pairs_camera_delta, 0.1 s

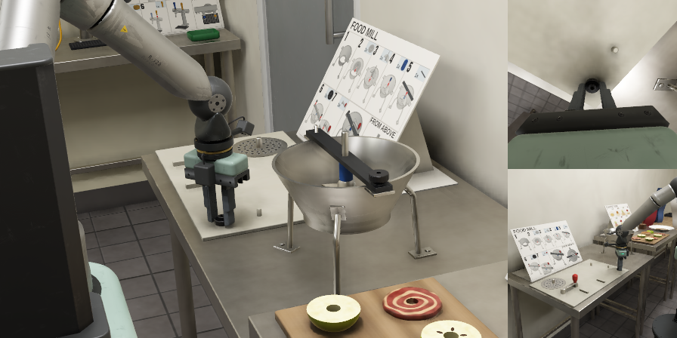R -60 86 1538, 7 93 36, 83 15 -54, 27. Base. Camera 1434, -7 -93 -36

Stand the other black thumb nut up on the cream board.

position x=+7 y=-29 z=-15 rotation rx=-0.2 ry=-3.3 rz=-1.3 grip=-27 | base forward=+0 left=+0 turn_left=+0.0
